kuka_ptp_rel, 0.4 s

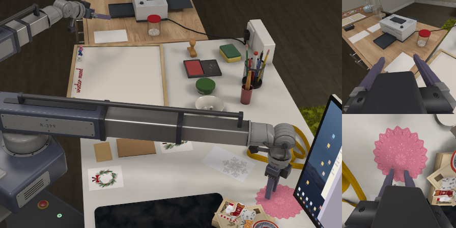R joints 61 199 169 0 -90 29, 424 -842 19, 0 0 -100, -100 0 0, 28. L joints 0 45 76 0 -30 0, 777 171 139, 87 0 -50, 0 -100 0, 80. Torso joints 519. Camera -602 -1140 1213, 63 42 -66, 58 -82 3

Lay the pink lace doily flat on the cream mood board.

L: PTP_REL {A1 0.04, A2 0.0, A3 -0.1, A4 0.06, A5 0.04, A6 -0.09}
SET_torso({t1 -5.9})
